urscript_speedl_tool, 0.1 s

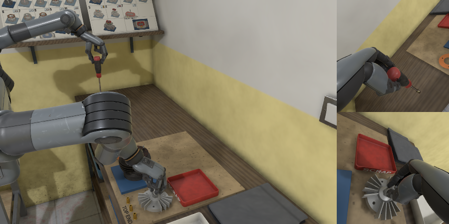R -58 661 764, -1 100 -1, 98 1 -18, 2, tips 17 38 123, 24 57 125, 6 55 124, -14 42 57. L -342 340 1294, 0 100 0, -99 0 -12, 20, tips 16 -28 124, 25 -67 125, 6 -60 123, -14 -43 57. Base. Camera 738, -1 43 90, 100 2 0

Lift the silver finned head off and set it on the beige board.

speedl(in_tool([-0.009, -0.001, 0.021, 0.00, 0.00, 0.00]), a=5) # right
rq_move(255) # right
set_thumb([0.000, 0.000, 0.000]) # right
set_index([0.000, 0.000, 0.000]) # right
set_middle([0.000, 0.000, 0.000]) # right
set_ring([0.000, 0.000, 0.000]) # right
speedl(in_tool([0.000, 0.000, 0.000, 0.00, 0.00, 0.00]), a=5) # left
rq_move(242) # left
set_thumb([0.000, 0.000, 0.000]) # left
set_index([0.000, 0.000, 0.000]) # left
set_middle([0.000, 0.000, 0.000]) # left
set_ring([0.000, 0.000, 0.000]) # left
set_base([0.000, 0.000, 0.00])
